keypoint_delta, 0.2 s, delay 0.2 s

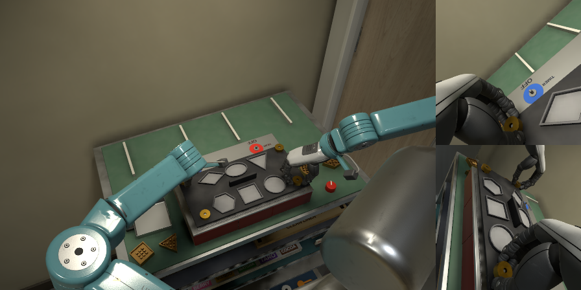R 188 750 564, 0 100 1, -96 0 29, 17, tips 15 30 124, 24 62 125, 7 63 125. L -115 750 573, 0 100 0, 42 0 -91, 17, tips 16 -31 124, 24 -63 125, 5 -63 125. Base. Camera 1683, -2 73 68, 100 3 0

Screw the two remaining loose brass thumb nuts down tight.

R498500500482500495523500506t502519493i498491497m499491496 L499499501483500512519500489t501480493i499508497m501509497 B500500500
